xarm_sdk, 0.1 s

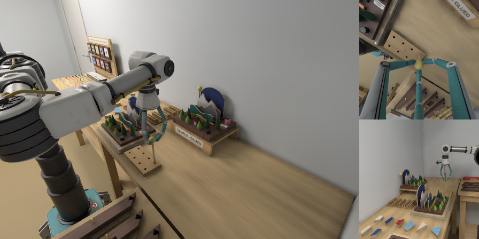R 328 -471 139, -1 1 -100, 9 -100 -1, 21, tips 0 -17 199, 15 9 199, -14 8 199. Base. Camera 31 -996 554, 56 67 -48, 76 -65 -2
arm.set_servo_cartesian([327.9, -471.5, 139.2, -179.5, 0.6, 5.0])
arm.set_gripper_position(100)
arm.move_thumb(0.0, -16.5, 198.7)
arm.move_index(15.5, 9.0, 198.6)
arm.move_middle(-13.8, 7.5, 199.0)
base.move(0.0, 0.0, 0.0)

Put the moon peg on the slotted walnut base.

arm.set_servo_cartesian([331.3, -461.4, 169.0, -179.5, 0.5, 5.0])
arm.set_gripper_position(28)
arm.move_thumb(0.0, -7.7, 196.1)
arm.move_index(3.7, 2.5, 194.4)
arm.move_middle(-1.0, 0.1, 194.6)
base.move(0.0, -0.1, 0.0)
